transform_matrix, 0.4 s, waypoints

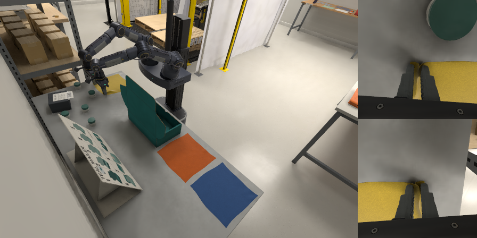R 621 -84 14, -8 0 -100, 0 -100 0, 10. L 618 74 14, -8 0 -100, 0 -100 0, 10. Base. Camera 1037 1215 885, -53 -49 -69, -74 67 10
right matrix: 0.997 0.002 -0.078 0.621 0.002 -1.000 0.000 -0.084 -0.078 0.000 -0.997 0.014; gripper: 0.010
left matrix: 0.996 0.004 -0.084 0.618 0.004 -1.000 -0.004 0.074 -0.084 0.003 -0.996 0.014; gripper: 0.010
base: 0.000 0.000 0.000

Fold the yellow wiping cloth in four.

right matrix: 0.996 0.002 -0.091 0.621 0.002 -1.000 -0.003 -0.084 -0.091 0.002 -0.996 0.012; gripper: 0.005
left matrix: 0.996 0.004 -0.085 0.618 0.004 -1.000 -0.004 0.073 -0.085 0.003 -0.996 0.013; gripper: 0.005
